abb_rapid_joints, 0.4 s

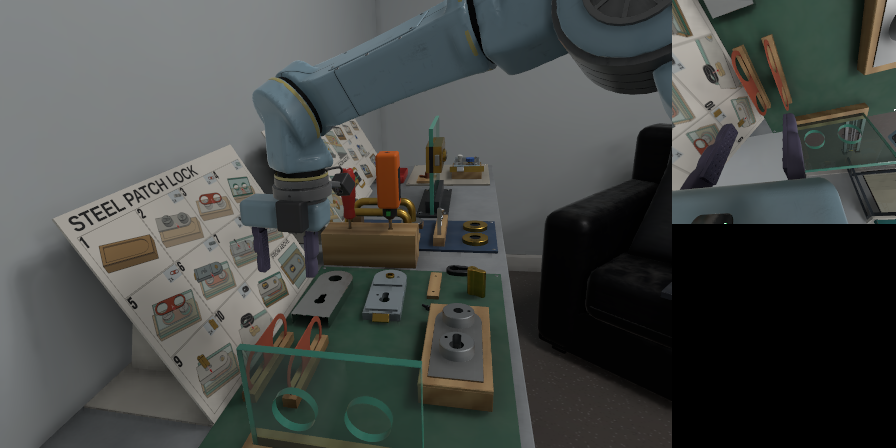R joints 15 47 28 66 -43 84 -128, 691 -5 158, 1 5 -100, -90 -42 -3, 56. Torso joints 507. Base. Camera 277 336 403, 68 -65 -34, -71 -70 -8
MoveAbsJ [15.0,47.0,28.1,65.6,-43.0,84.3,-128.5], vmax, fine, tool0;
g_MoveTo 55.5;
Set_torso [507.4];
Set_base [0.0,0.0,0.0];

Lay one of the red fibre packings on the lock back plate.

MoveAbsJ [13.0,48.6,27.6,64.4,-45.3,85.3,-131.3], vmax, fine, tool0;
